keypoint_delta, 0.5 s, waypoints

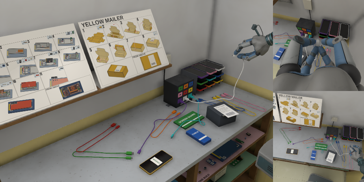R 558 522 1389, -64 62 46, 77 55 33, 17, tips 0 -26 157, 26 0 158, 0 10 156, -10 0 156. Base. Camera 854, -1 47 88, 100 1 0

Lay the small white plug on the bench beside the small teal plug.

R454456436483500439452485441i500500500m500485491r515500491 B500500500
